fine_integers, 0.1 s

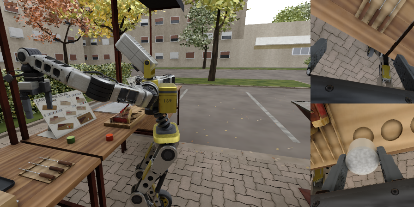R 165 -464 132, 0 0 -100, -30 -95 0, 47. L 464 419 323, 0 0 -100, 0 -100 0, 110. Base. Camera -6 1061 518, 1 -97 -26, -100 -1 -1
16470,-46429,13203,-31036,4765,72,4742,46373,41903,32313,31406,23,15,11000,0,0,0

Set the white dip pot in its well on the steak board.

16185,-46723,9403,-31088,4767,34,4282,46403,41898,32260,31413,27,6,11000,2,-1,0
